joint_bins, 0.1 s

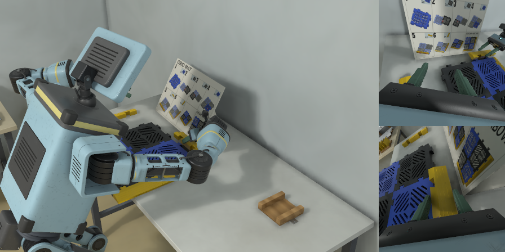R joints 106 21 -79 69 -62 64 -48, 586 15 858, -15 74 -66, 97 0 -23, 54. L joints 119 101 -82 133 -95 39 10, 467 374 991, 74 -35 -57, -43 -90 -1, 66. Torso joints 351. Base. Camera -352 -1472 1978, 46 73 -51, 84 -54 -3

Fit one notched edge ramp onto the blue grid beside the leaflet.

128 128 128 129 128 128 129 113 128 128 128 128 128 128 128 153 128 128 128 128
